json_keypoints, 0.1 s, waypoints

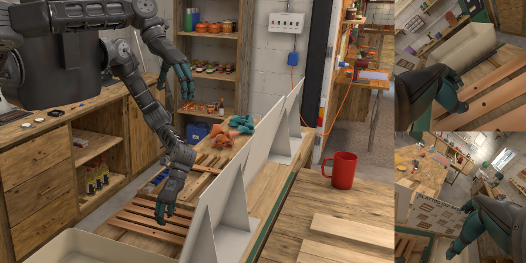R 592 9 590, 0 0 -100, 100 0 0, 96, tips 15 -12 123, 21 106 124, 4 106 125, -13 107 122. L 465 91 95, 0 -3 -100, -31 95 -3, 43, tips 15 -18 125, 24 -76 125, 6 -76 126, -10 -40 66. Base. Camera 1317 -745 866, -61 71 -35, 76 65 2
{"right": {"points": [592.1, 9.2, 710.4, 534.1, 9.1, 590.4, 650.1, 9.1, 590.4], "thumb": [15.0, -12.0, 123.1], "index": [21.1, 105.6, 124.2], "middle": [4.0, 106.3, 125.3], "ring": [-12.5, 106.7, 121.6]}, "left": {"points": [464.7, 95.2, 214.8, 455.6, 121.1, 93.8, 475.1, 61.1, 96.0], "thumb": [14.7, -17.7, 124.7], "index": [23.8, -75.7, 125.5], "middle": [5.9, -75.8, 125.5], "ring": [-10.0, -40.0, 65.7]}, "base": [0.0, 0.0, 0.000]}

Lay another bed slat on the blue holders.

{"right": {"points": [592.1, 9.2, 710.0, 534.1, 9.2, 590.0, 650.1, 9.2, 590.0]}, "left": {"points": [473.1, 79.9, 211.5, 460.3, 107.4, 91.2, 478.7, 47.7, 91.9], "thumb": [15.5, -17.7, 124.7], "index": [23.9, -76.0, 125.5], "middle": [6.4, -76.2, 125.6], "ring": [-10.2, -40.4, 65.0]}, "base": [-0.2, 0.6, 0.000]}
